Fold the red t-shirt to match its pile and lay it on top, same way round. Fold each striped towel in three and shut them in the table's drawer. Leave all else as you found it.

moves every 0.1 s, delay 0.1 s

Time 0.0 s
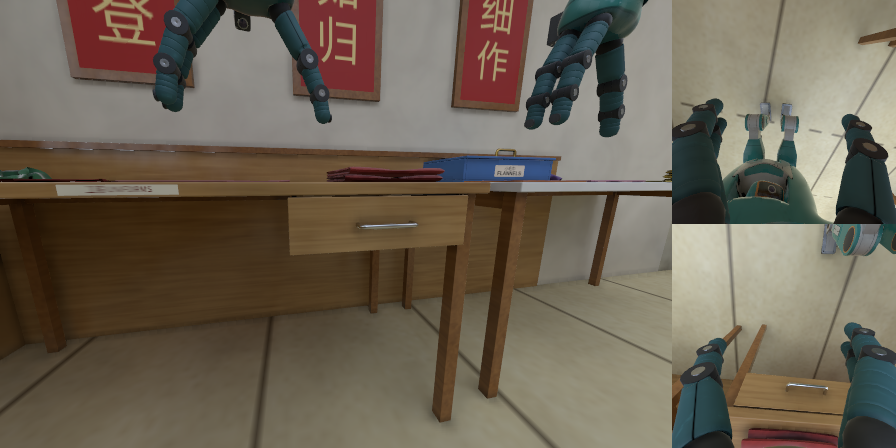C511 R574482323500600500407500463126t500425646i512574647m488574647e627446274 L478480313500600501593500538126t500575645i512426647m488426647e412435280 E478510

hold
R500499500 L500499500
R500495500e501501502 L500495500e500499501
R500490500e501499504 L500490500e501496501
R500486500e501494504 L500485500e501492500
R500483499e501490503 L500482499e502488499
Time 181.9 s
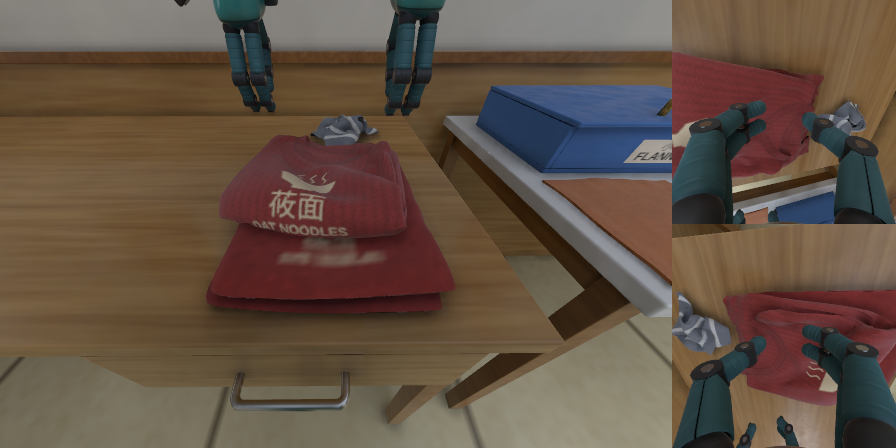C543 R523520340500598518500518402039t500471646i512528647m488528646e580455283 L471521350500597526500474597040t500529645i512472646m488472647e416459285 E500542

R493502475497500500500 L498501474494500500500
R493502474496500500500 L498502473494500499500
R493503473496500500500 L498502472494500499500
R492504473496500500500 L499503472494500500500
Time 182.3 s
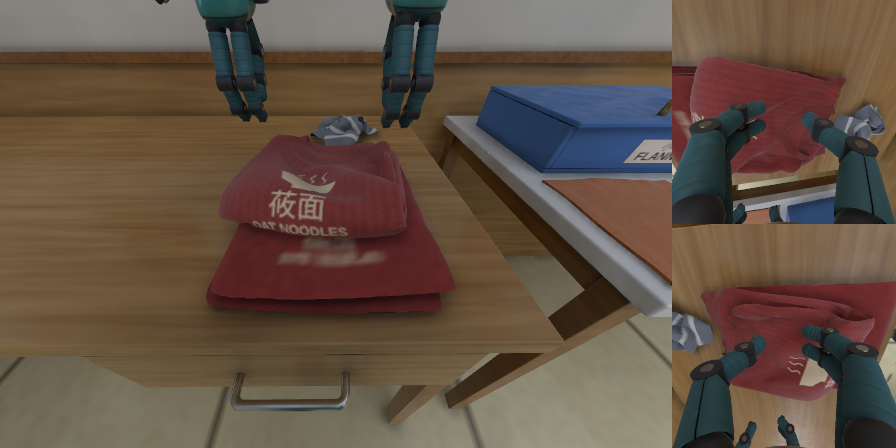C543 R519521330500599513500513401040t500471646i512528647m488528646e582454283 L470521338500598518500482598040t500529645i512472646m488472647e410458283 E500542

R492504473496500500500 L499504472493500500500
R492504473496500500500 L498504473493500500500
R493506473496500499500 L498505473494500500500
R493509473496500499500 L499507472495500500500
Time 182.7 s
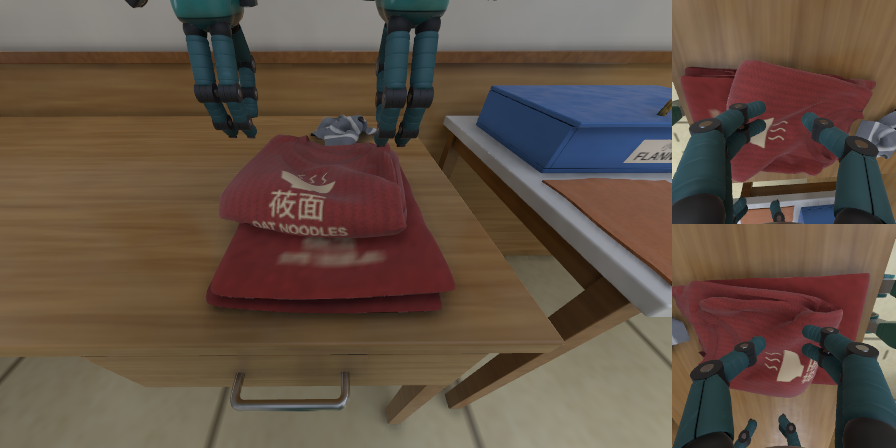C543 R515523318500600508500508400040t500471646i512528647m488528646e582455283 L470523326500600509500491600040t500529645i512472646m488472647e406458281 E500542

R493513472496500500500 L499511471495500500500
R493517474497500500500 L499516473496500500500
R494520478497500500500 L499520476497500500500
R496522486497500500500 L499522484497500500500
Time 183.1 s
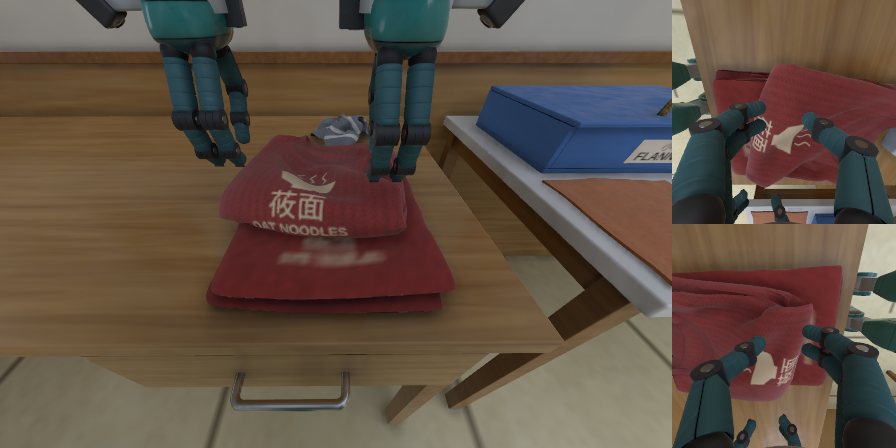C543 R512528306500600503500503400040t500471646i512528647m488528646e582457283 L469527314500600503500497600040t500529645i512472646m488472647e402460280 E500542

R498522494 L500521493
R499522498 L501521497
R500521500 L500521499499500500500
R500519500 L500520500
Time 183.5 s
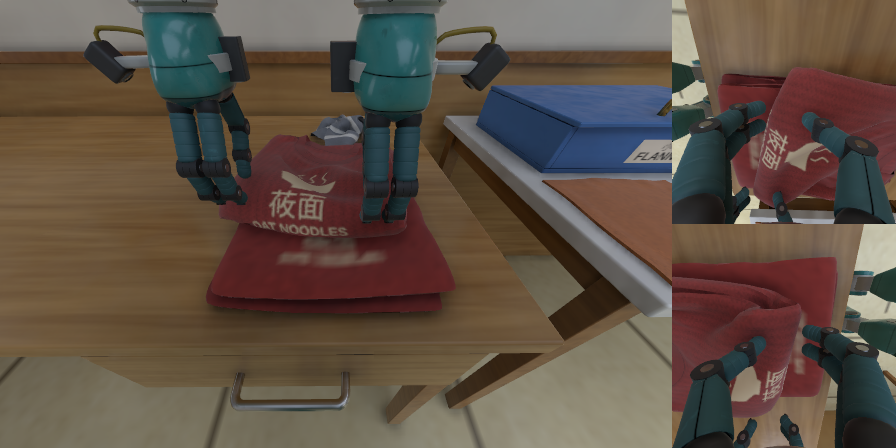C543 R511537302500600501500501400040t500471646i512528647m488528646e580463284 L469537309500600501500499600040t500529645i512472646m488472647e401465279 E500542

R499518501 L500519500
R500517500 L500517500
R500514500 L500514500
R500508500 L500508500
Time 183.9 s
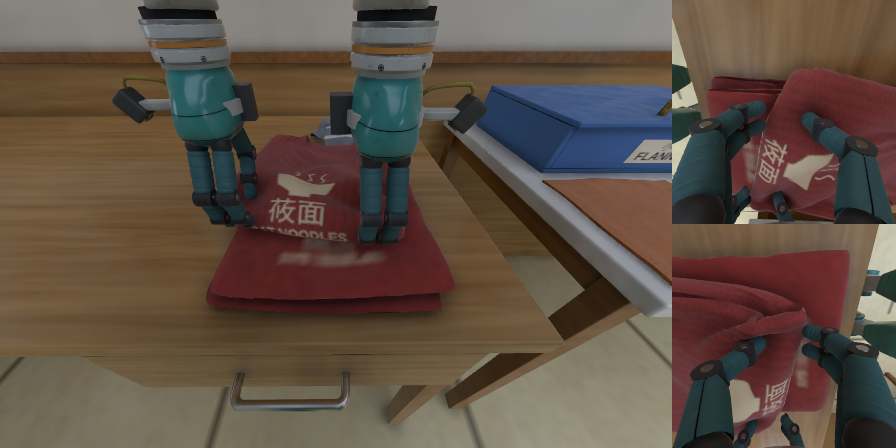C543 R511545302501600501500501400040t500471646i512528647m488528646e580468284 L469545309500600500500500600039t500529645i512472646m488472647e402470279 E500542

L500504500
Lt500501501
hold
Lt500502501
hold
Rt500504500i500496500m500496500 Lt500497501i500504500m500505500
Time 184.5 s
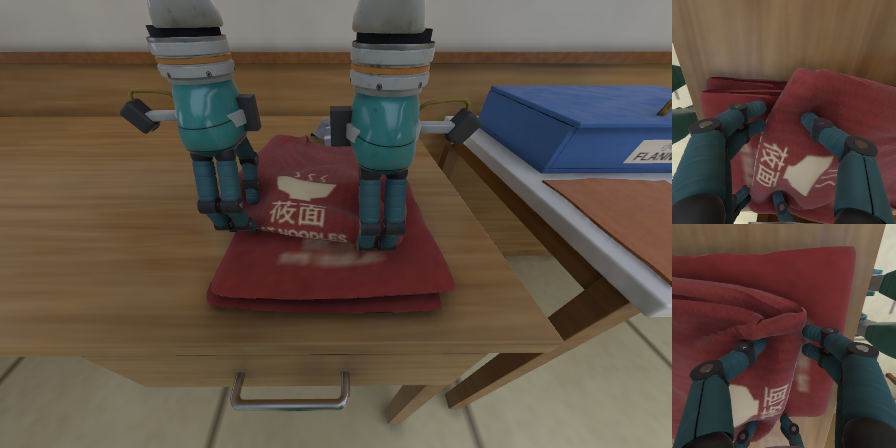C543 R511547302500600501500501400040t500471646i512528647m488528646e579469284 L469546310500600501500499600039t500528645i512472646m488472647e402471279 E500542

Rt500505500i500495500 Lt500496500i500505500
Rt500505500m500496500 L499501499t500495500m500505500
Rt500505500i500495500m500496500 Lt500495500i500504500m500505500
Rt500506500i500495500m500496500 L500501499t500495500i500504500m500505500
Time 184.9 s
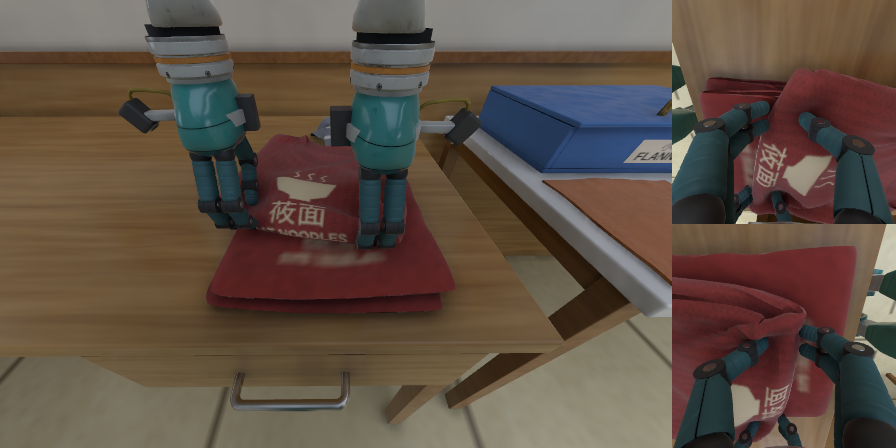C543 R511547303500600501500501400033t500474646i512524647m488524646e579469284 L469546309500600501500499600031t500525645i512477646m488476647e402471279 E500542

Ri500495500m500496500 Lt500496500i500504500m500505500
Rt500506500i500495500m500496500 Lt500495500i500504500m500506500
R501502500499500500500t500506499i500495500m500496500 L500501500i500504500m500506500
Rt500506499i500495500m500496500 Lt500495500i500504500m500506500
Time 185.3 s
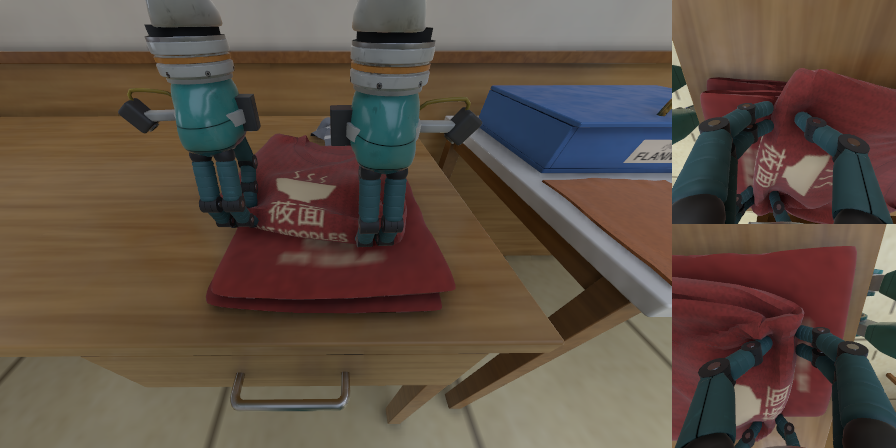C543 R511547303500600501500501400023t500479646i512519647m488520646e579469284 L469546309500600500500500600022t500520645i512481646m488482647e402471279 E500542

R500501499t500506499i500495500m500496500 Lt500495500i500504500m500506499
Ri500495500m500496500 Lt500495500i500504500m500506499
Rt500505500i500494500m500495500 L500502499t500495500i500504500m500506499
Rt500505500i500494500m500495500 Lt500495500i500505500m500505500
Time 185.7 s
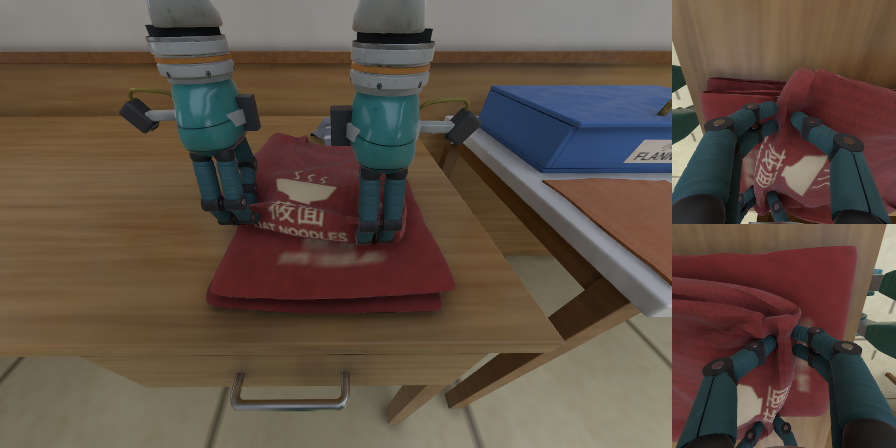C543 R511547303500600501500501400015t500482646i512514647m488516646e579469284 L469546309500600500500500600013t500516646i512485646m488487647e402471279 E500542

R501502499t500501500i500494500m500495500 Lt500494500i500505500m500505500
Ri500493499m500495500 Lt500499499i500505500m500506500
Ri500493499m500495500 Li500505500m500507499
Ri500492499m500494500 Li500506500m500508499
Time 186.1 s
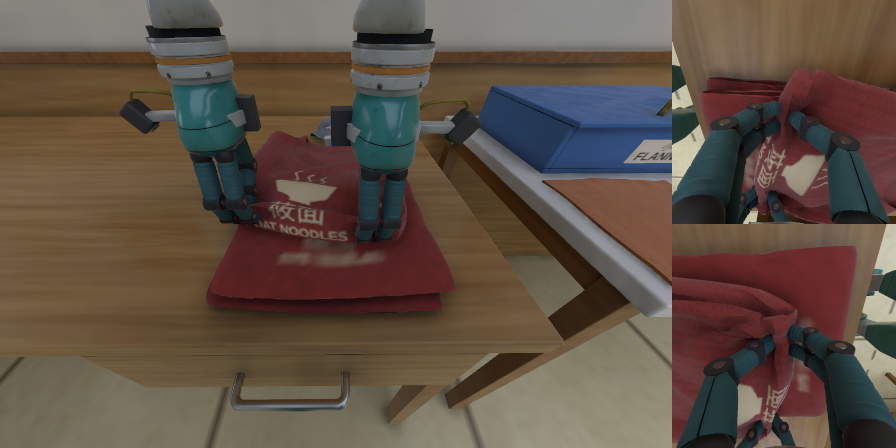C543 R511547303500600501500501400012t500482646i512510648m488511647e579469284 L469546309500600500500500600009t500515646i512489647m488490648e402471279 E500542

R500501500i500493499m500494499 L500501500i500506500m500508499
Ri500492499m500493499 Lt500499500i500507500m500508499
Rm500493499 Li500507499
Lt500496499i500504498m500505498
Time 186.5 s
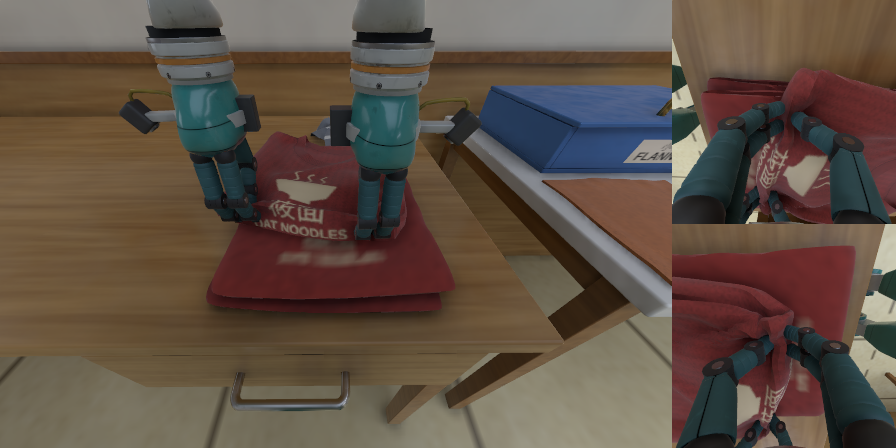C543 R511547302500600501500501400009t500481646i512506648m488508647e579469284 L469546309500600500500500600005t500517646i512494648m488495648e402471279 E500542

Ri500496498m500493499 Lt500490497i500507496m500509496
Rt500508497i500492496m500494497 L500502501t500485495i500510495m500513494
Rt500513495i500488494m500491495 Lt500485494i500511495m500513494
Rt500517493i500486493m500488493
Rm500489495
R501501500 L500501500
Rm500491496
hold
R501502501
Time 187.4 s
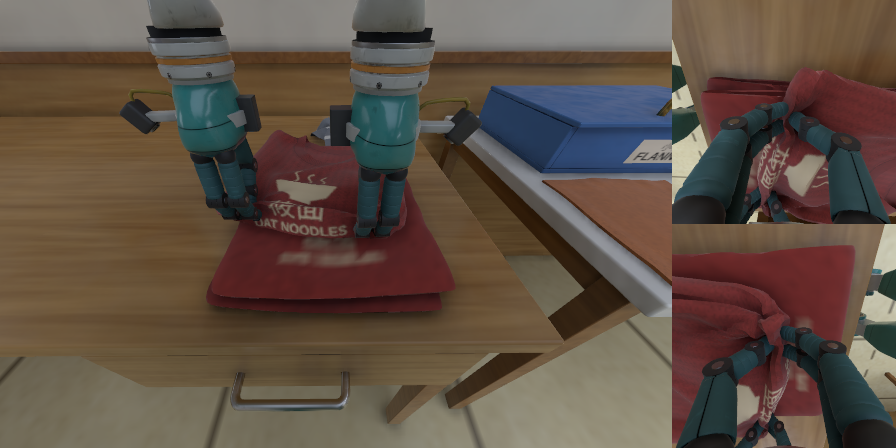C543 R511547302500600500500500400004t500482646i512503647m488503646e579469284 L469546309500600500500500600000t500514645i512497646m488496648e403471279 E500542

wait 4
R502499499 L500498499
R503496498 L501496496
R505495497499501500500 L502495494
R505495496 L503495492500501500500
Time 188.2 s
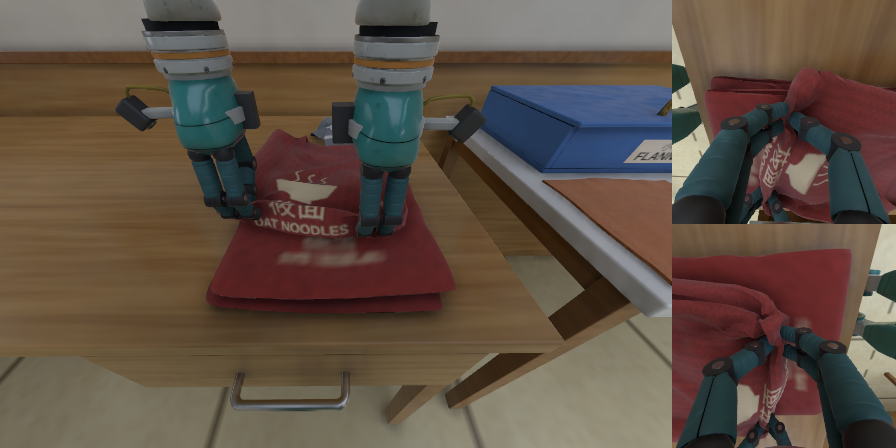C543 R511546302500600500500500400004t500482646i512503647m488503646e580468284 L469545308500600500500500600000t500514645i512497646m488497648e402470279 E500542

R505497494 L504497490
R506499493 L504499488
R507501492 L505501487
R507501491 L505501486
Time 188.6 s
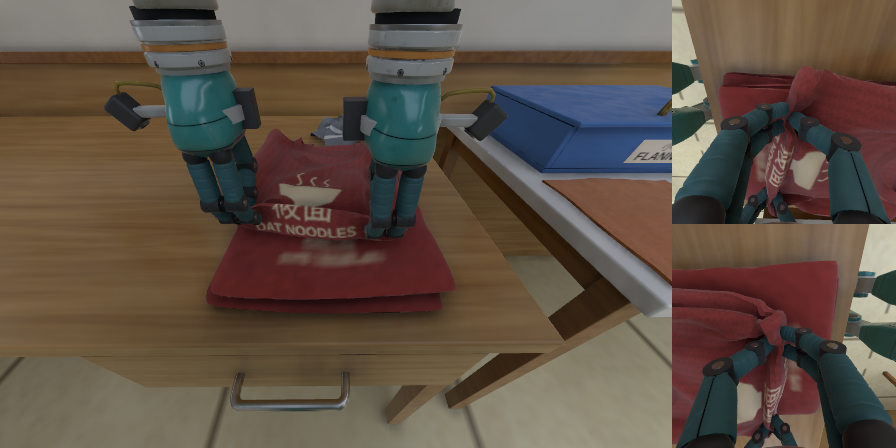C543 R514545299500600500499500400004t500482646i512503647m488503646e583467283 L471544304500600500501500600000t500514645i512498646m488497648e402470279 E500542

R506501490 L505501486
R506501491 L504501486
R506501493 L504502488
R505501494 L503502491
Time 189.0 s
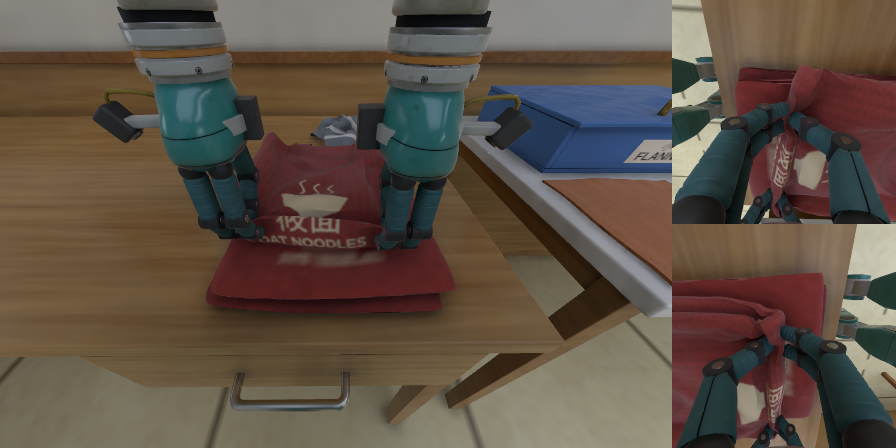C543 R516545295500600500499500400004t500482646i512503647m488503646e586467282 L473544298500600500501500600000t500514645i512498646m488497648e402470279 E500542

R503501496 L502501495
R501501498
L500500499
hold
hold
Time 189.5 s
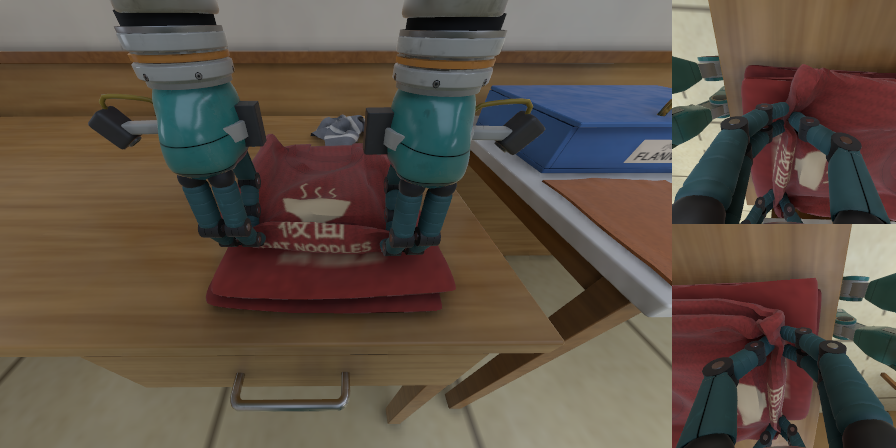C543 R517546294500600500499500400004t500482646i512503647m488503646e587467281 L474545296500600500501500600000t500514645i512498646m488497648e402471279 E500542

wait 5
R501500496 L500501497
R502500493 L501501493
R502501491 L501501490
R502501489 L501500488
R502501487 L500501486
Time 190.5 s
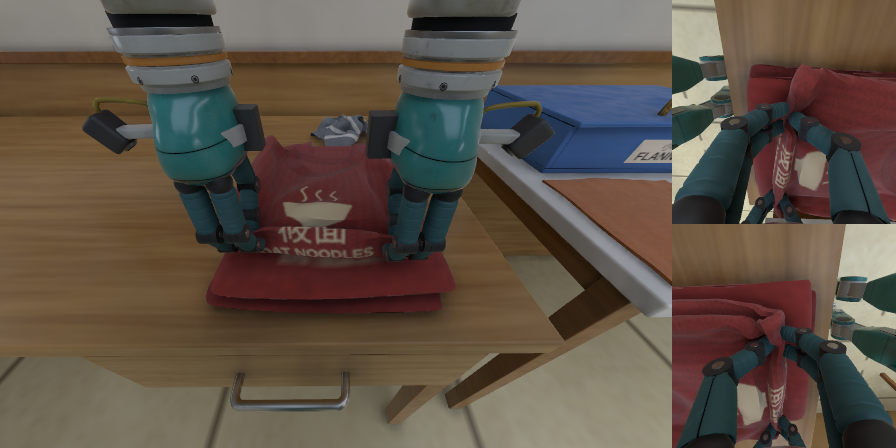C543 R517546292500600500499500400004t500482646i512503647m488503646e588467281 L474545294500600500501500600000t500514645i512498646m488497648e402471279 E500542

R503501485 L501501485
R503501485 L501501485
R502500485 L501501484499500501500
R502500487 L501501485
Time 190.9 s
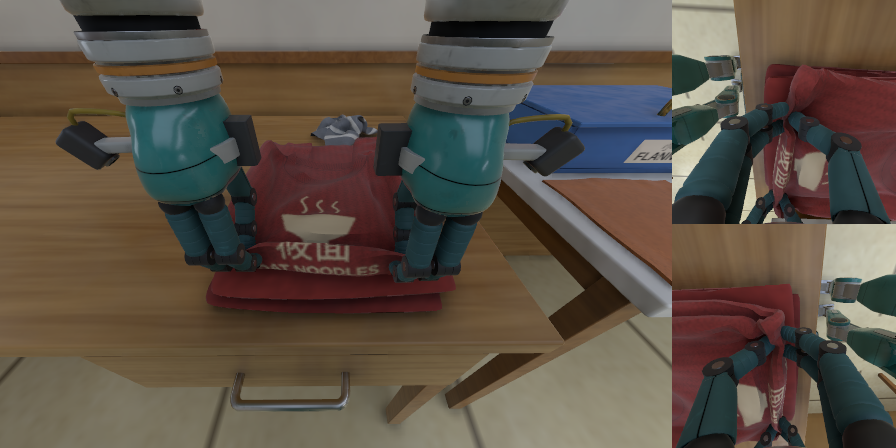C543 R518546286500600500499500400004t500482646i512503647m488503646e589468280 L474545288500600500501500600000t500514645i512497646m488497648e402472279 E500542

R502501488 L501500487
R502501490 L500500490
R501500492500499499500 L500501492
R501500496 L500501495
